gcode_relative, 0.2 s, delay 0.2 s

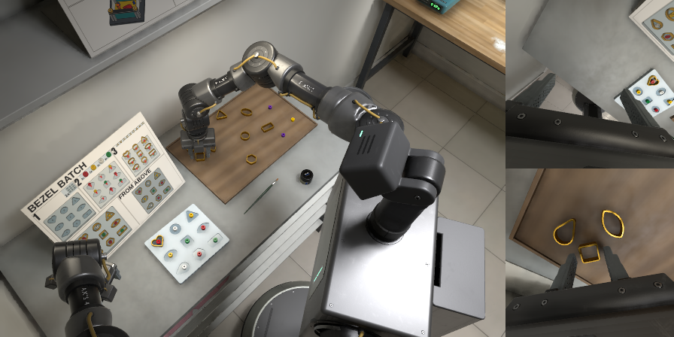R 568 -377 30, 0 0 -100, -92 -39 0, 46. L 602 193 191, 0 0 -100, 0 -100 0, 110. Base. Camera 223 358 1267, 11 -51 -86, -96 -27 4

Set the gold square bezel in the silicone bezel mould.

T1 G91 G1 X0.0 Y-0.3 Z-1.0 A0.0 B0.0 C0.0 S26.7
